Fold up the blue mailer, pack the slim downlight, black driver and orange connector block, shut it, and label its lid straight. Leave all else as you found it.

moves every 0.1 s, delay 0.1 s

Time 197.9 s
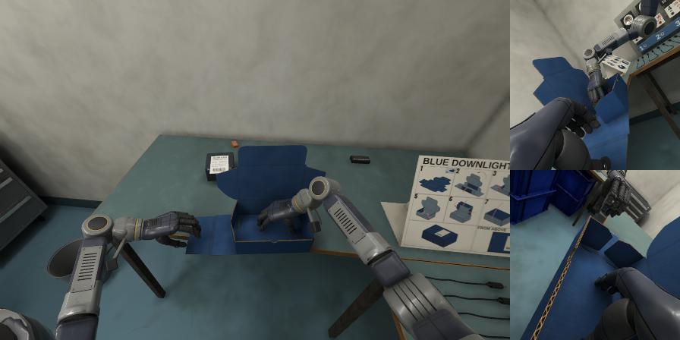C541 R516658357498600502401498513096t515489623i521603625m505603624r488605622l472602603e576616288 L446647341557581511421558478044t515483624i521423625m504424625r488423622l473420609e415630261

L488542498
L498539499
L509525500
L519510501
L522500501e506505495
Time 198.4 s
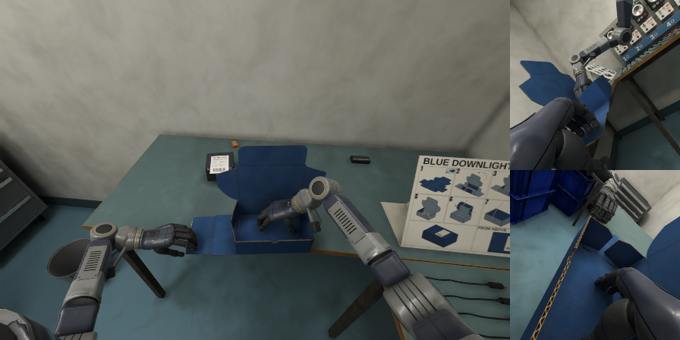C541 R516658357498600502401498513096t515489623i521603625m505603624r488605622l472602603e577616288 L442662339561579508422562490044t515483624i521423625m504424625r488423622l473420609e413628266

L515487500e502503494
L505473500
L502464500500500500500
L504460500
L510460500
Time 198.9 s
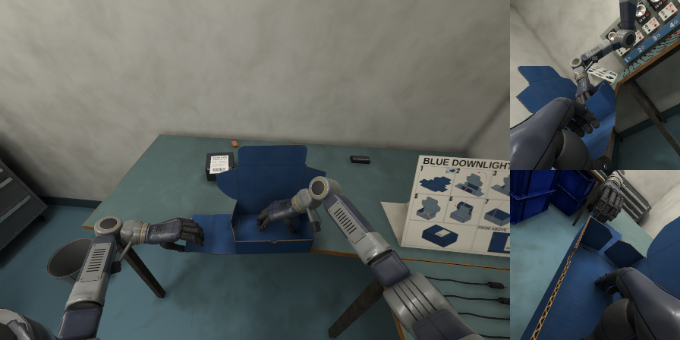C541 R516658357498600502401498513096t514489623i521604625m505603624r488605622l472602603e576615288 L449652340561579508422561490045t515483624i521423625m504424625r488423622l473420609e414629264

L517462500
L525463501e499499502
L531463501e499498504
L535468501e502499506
L538473501t500497500e504500508
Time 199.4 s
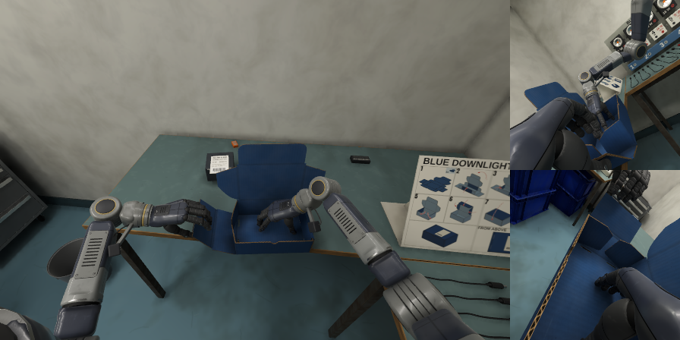C541 R516658357498600502401498513096t514489623i521604625m505603624r488605622l472602603e576616288 L459631340561579508421561490047t515485624i521423625m504424625r488423622l473420609e414628265

L538479501t500496500e504501508
L536484501e504501508
L532489501t501497500e505500507
L524494501e504500505
L500500500
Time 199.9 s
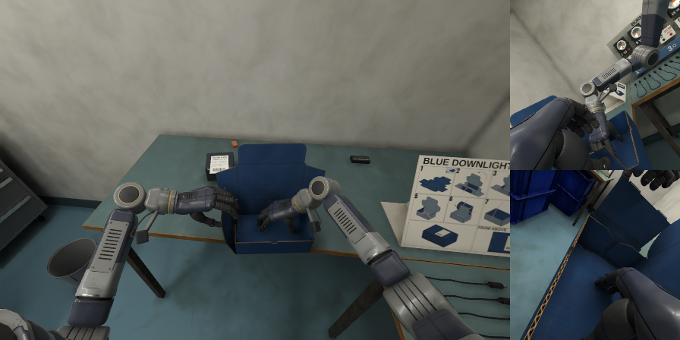C541 R516658357498600502401498513096t514489623i521604625m505603624r488605622l472602603e576616288 L479620341561579507421561490045t515483625i521423625m504424626r488423622l473420609e416628270

L475505499
L460509499
L456512500500500500500i500504500m500505500r500505500l500504500
L455510503499500505500i500505500r500506500l500505500
L455507505499501509500t499500500i500505500m500505500e476485507
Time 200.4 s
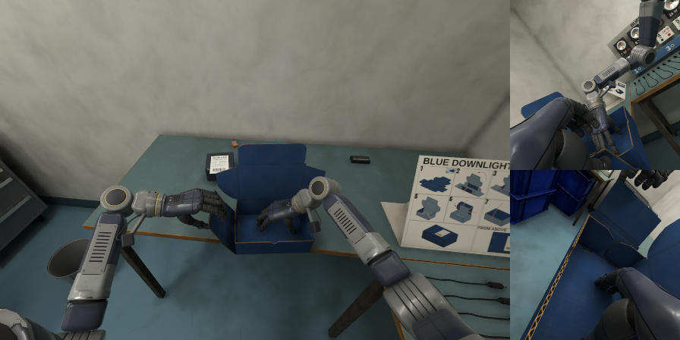C541 R516658357498600502401498513096t514489623i521604625m505603624r488605622l472602603e576616288 L467623340561579508422562490043t515482625i521424625m504425626r488424622l473421609e414628268

L455505507499501511500t500492499i500503499m500501499l500503500
L457506507499501511500t501482496i500507498m500503498
L462510508499501510500t502472493i500512497m500506498
L468516509499501508500t500500501i500500501m500500501
L480528511499500505500t499512503i500495502
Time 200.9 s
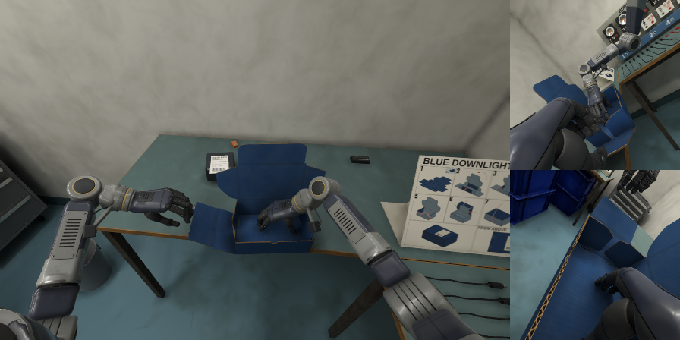C541 R516658357498600502401498513096t514489623i521604625m505603624r488605622l472602603e576616288 L442628344546589506412546490017t516465621i521435624m504431624r488429622l473426609e403620271

L491539514e500498506
L496544515
L496541514
L497525508
hold
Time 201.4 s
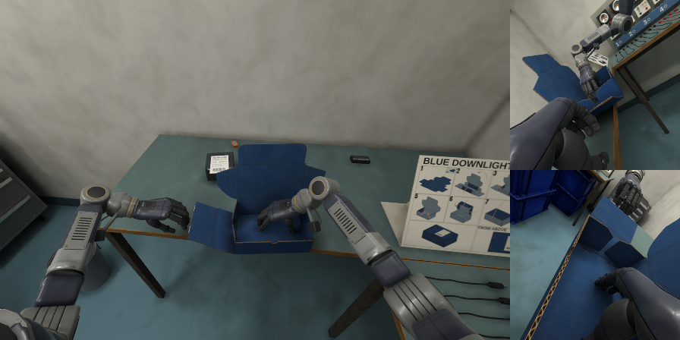C541 R516658357498600502401498513096t514489623i521604625m505603624r488605622l472602603e576616288 L435648351542590504410543490032t515477624i521430626m504430625r488429622l473426609e403618276

hold
hold
L501500500
hold
L501500501
L501500501
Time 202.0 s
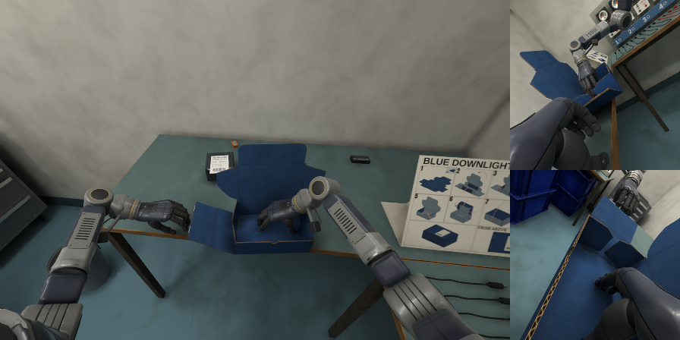C541 R516658357498600502401498513096t514489623i521604625m505603623r488605622l472602603e576616288 L435649351542591505410542490032t515477624i521430626m504430625r488429622l473426609e404618276

L501500501
hold
hold
L503508499
L506512499t500502500i500498500m500498500r500498500l500499500
L513494500500500499500
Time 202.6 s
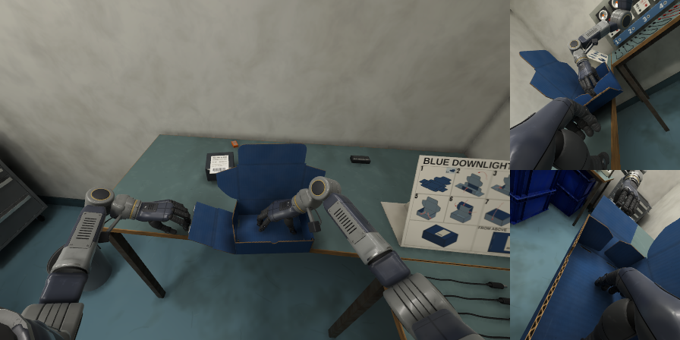C541 R516658357498600502401498513096t514489623i521604625m505603623r488605622l472602603e576616288 L436651352542591505410542490032t515477624i521430626m504430625r488429622l473426609e404619276

L520471502500500498500t500503500i500496500m500497500r500497500l500497500
L527462504500500497500m500497500e500498503
L531463505501500496500t500503500i500497500m500496500r500497500l500496500e501498505
L535469505501500495500t500503500i500498500m500496500e505500507
L538475506500500494500t500504500i500497500m500495500r500497500l500497500e508502508
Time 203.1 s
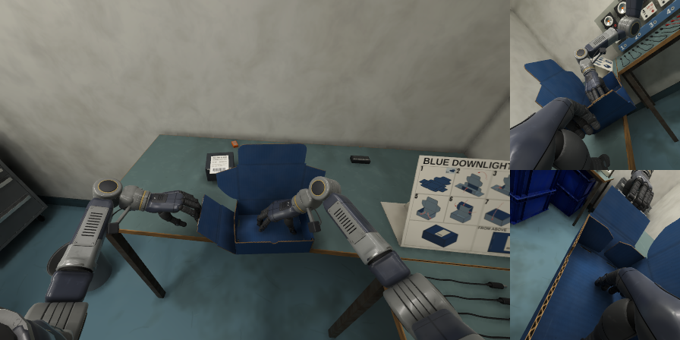C541 R516658357498600502401498513096t514489623i521604625m505603623r488605622l472602603e576616288 L447638353546589506412546490039t515480624i521426626m504426625r487425622l473423609e405619277

L538482506500500495500e509503508
L537488505501500495500t500503500i500497500m500495500r500496500l500497500e510504507
L538493506501500495500t500503500i500497500m500495500l500497500e512503507
L537498508500499496500e512503508
L531504506
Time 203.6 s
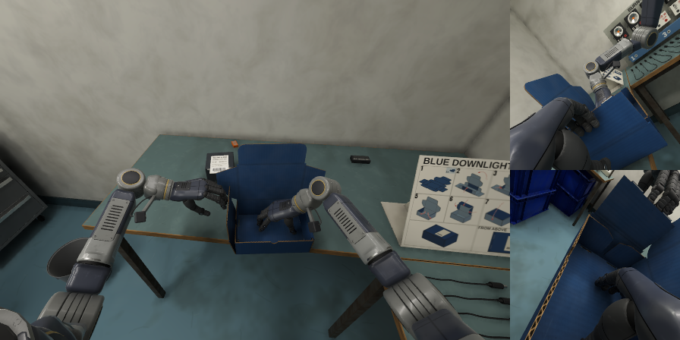C541 R516658357498600502401498513096t514489623i521604625m505603623r488605622l472602603e576616288 L468629356554584506417554491049t515485624i521422626m504420625r487421622l473419609e410620282

L525510502t501500500i500501500m500499500r500501500l500501500
L522515501500500502500m500501500
L520520501501501506500t500496500i500504500m500504500r500504500l500503500
L515524499507504510500m500505500l500504500
L510525497514506513500t500495500i500505500m500505500r500506500l500504500
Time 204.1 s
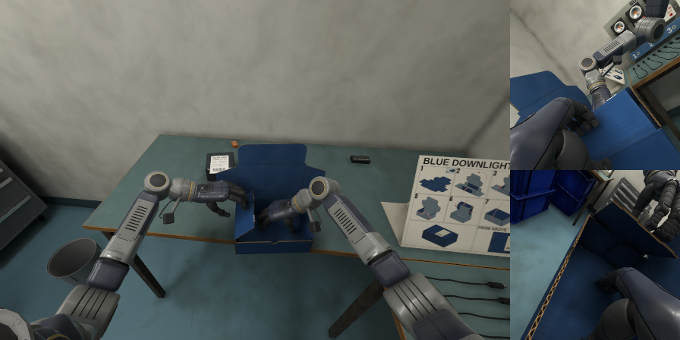C541 R516658357498600502401498513096t514489623i521604625m505603623r488605622l472602603e576616288 L481633358553584506416554490051t515486624i521421626m504418625r487421622l473419609e415622285

L506520498516503516500t500496500i500505500m500505500r500506500l500504500
L504515500516498518500t500496500i500506500m500505500l500504500e496501493
L502513500516496516500t500501500i500506500m500505500l500504500e497504489
L502519500515496513500m500505500r500504500l500505500
L500523500514497510500i501506500m500505500l500504500
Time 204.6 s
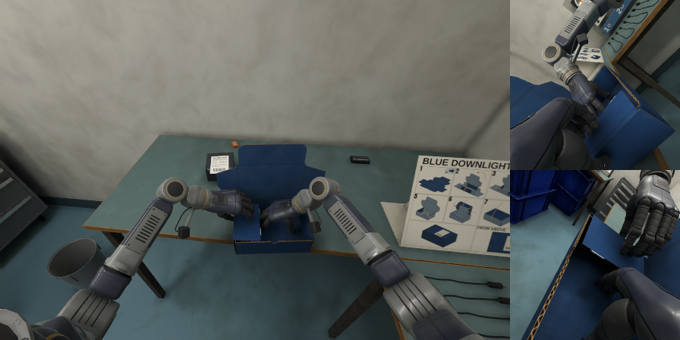C540 R517658357498600502401498513096t514490623i521604625m504604624r488605622l472602603e576616289 L485642359528591531404528504042t516482625i520423626m504427625r487429622l473426609e415624282

L498527501513498509500i502512500m500505500r500505500l500505500
L497531502511498508500i503512500m500505500l500504500
L497525503509498506500t500498500i502501500m501501500r500499500l500500499
L497509500506499504500t500491499i500498499m500500499l500498500
L498502499t500491499i500499499l500498500
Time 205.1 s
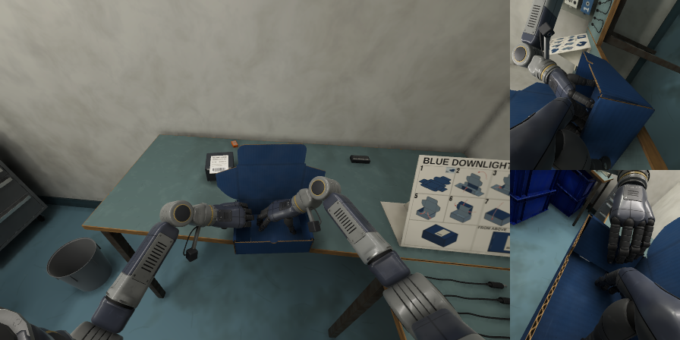C541 R516658357498600501401498513096t515489623i521604625m505604624r488605622l472602603e576615288 L484651358516583553401516505037t515482624i521428626m504433625r487434622l473432609e420630269

Lt500489498i500505499m500504499r500502500l500502500
Lt501492498i500506499m500505499l500503500
Lt501492499i500507499m500506499r500503500l500503500
Lt501491499i500506499
Lt501490498i500506499m501506499r500502500l500502500
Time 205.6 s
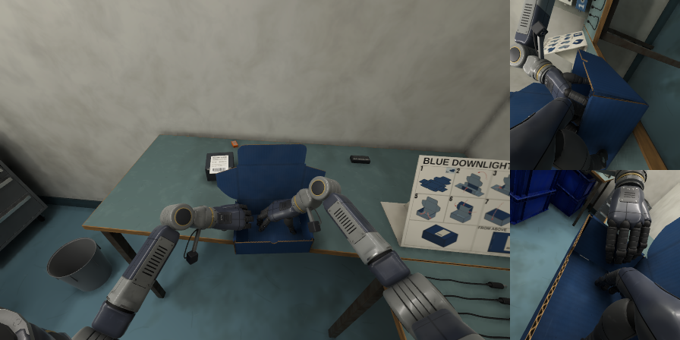C541 R516658357498600502401498513096t515489623i521604625m505604623r488605622l472602603e576615288 L484651358515583554401514505027t515473623i521428625m504433625r487434622l472432609e420631268

Lt501488497i500506499m501506499r500502500l500502500
Lt501487497i500506499m500507499r500503500l500502500
Lt501486496i500506499m500507498l500502500
Lt502484496i500506499m500507498r500502500l500502500
Lt502483495i500506499m500507498r500502500l500503500
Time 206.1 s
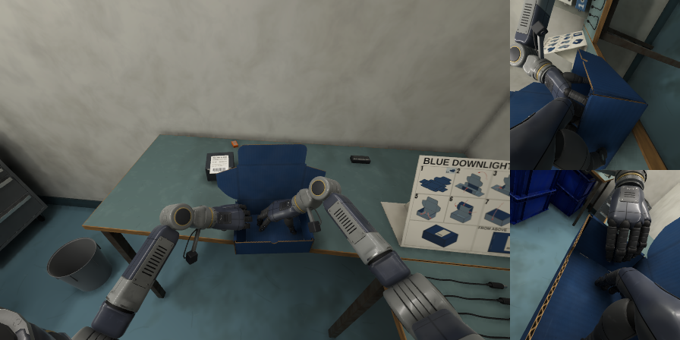C541 R516658357498600502401498513096t514489623i521604625m505603624r488605622l472602603e576616288 L483651358514583554401514505019t515470623i521434624m504437625r487438622l472435609e420631268

L502500500t502482494r500502500
L501504501500498503500t502480493i499508498m500508497r500502500l500502500
L501507502500496505500t502479493m501509497r500502500
L500507502500497504500t503478493i499509498r500504498l500501500
Lt503477492r500504498
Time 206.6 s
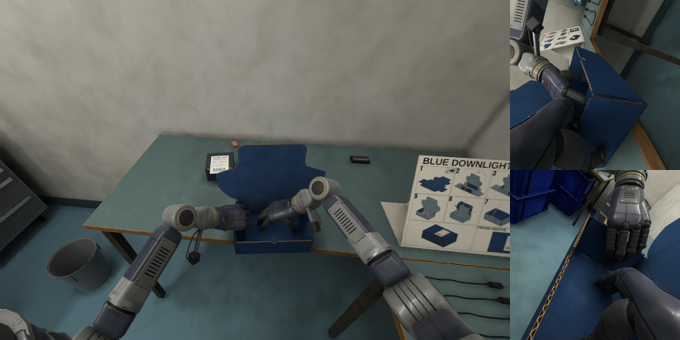C540 R516658357498600502401498513096t514489623i521604625m504604624r488605622l472602603e576616288 L483652359509583555401510502017t515469623i521435624m504438625r487440622l472439609e421631269

Lt504476491i500509497m500510496
Lt504475490i500510497
hold
Lt504473489i500511497m501511496r501503499
L499503503499502497500
L498500503499504493500t504471488i500512497
L498498502500505490500
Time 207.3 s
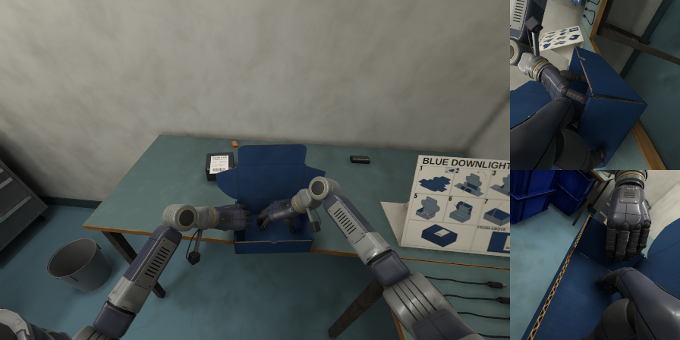C540 R516658357498600502401498513096t514489623i521604625m504604624r488605622l472602603e576616288 L483652359511583555401511503017t515469623i521435624m504438625r488441622l472439609e420631269

L498497502500506490500t504470487i499514496m500513495r500504499
L499496502500505492500
L500496502501503494500t504469486i499514495m501513494r500505498
Lt503469485r501506498
Lt503466484i500513495m501513494l500503500
